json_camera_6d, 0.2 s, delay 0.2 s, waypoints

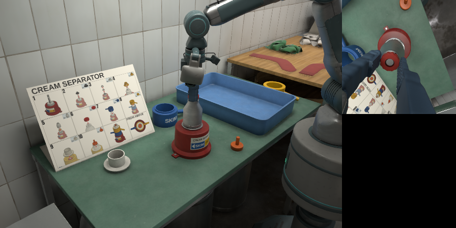R 78 -58 975, 0 88 48, -7 48 -88, 39. Base. Camera 637, 0 -88 -47
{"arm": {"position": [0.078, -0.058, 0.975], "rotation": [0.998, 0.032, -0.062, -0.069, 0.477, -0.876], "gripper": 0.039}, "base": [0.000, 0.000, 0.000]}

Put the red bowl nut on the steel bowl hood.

{"arm": {"position": [0.065, -0.062, 0.985], "rotation": [0.538, 0.406, -0.739, -0.843, 0.252, -0.475], "gripper": 0.029}, "base": [0.000, -0.001, 0.000]}
